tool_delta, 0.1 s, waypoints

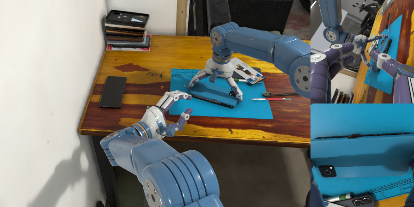R 203 754 803, -2 100 -1, -91 -1 41, 126, tips 0 -90 136, 12 89 137, -12 88 138. L 80 626 618, 77 0 64, 24 93 -29, 29, tips 0 24 146, 12 -22 147, -12 -22 146. Camera 1533, -1 71 71, 100 1 0

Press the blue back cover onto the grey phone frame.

R498501506499499500500t500511506i500492504m500491504 L500499500500500500501t500500500i500500500m500500500
